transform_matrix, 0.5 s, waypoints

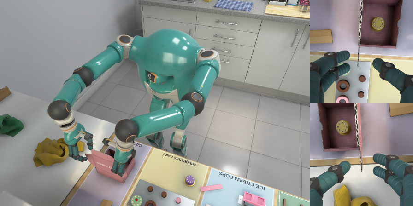R 665 -108 152, -1 20 -98, 100 0 -1, 35, tips 0 -26 145, 12 26 146, -12 26 146. L 660 64 156, -1 -20 -98, -100 -1 1, 35, tips 0 27 145, 12 -26 146, -12 -25 147. Base. Camera 1040 400 931, -66 -32 -68, -40 91 -4
right matrix: 0.004 1.000 -0.009 0.665 0.980 -0.002 0.198 -0.108 0.198 -0.010 -0.980 0.152; gripper: 0.035; thumb: 0.000 -0.026 0.145; index: 0.012 0.026 0.146; middle: -0.012 0.026 0.146
left matrix: 0.016 -1.000 -0.012 0.660 -0.979 -0.013 -0.204 0.064 0.204 0.014 -0.979 0.156; gripper: 0.035; thumb: 0.000 0.027 0.145; index: 0.012 -0.026 0.146; middle: -0.012 -0.025 0.147
base: 0.000 0.000 0.000

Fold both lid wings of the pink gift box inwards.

right matrix: 0.004 1.000 -0.008 0.663 0.980 -0.002 0.199 -0.102 0.199 -0.009 -0.980 0.129; gripper: 0.019; thumb: 0.000 -0.016 0.145; index: 0.012 0.019 0.146; middle: -0.012 0.019 0.146
left matrix: 0.016 -1.000 -0.010 0.659 -0.979 -0.014 -0.204 0.059 0.204 0.013 -0.979 0.132; gripper: 0.020; thumb: 0.000 0.019 0.145; index: 0.012 -0.018 0.146; middle: -0.012 -0.016 0.147
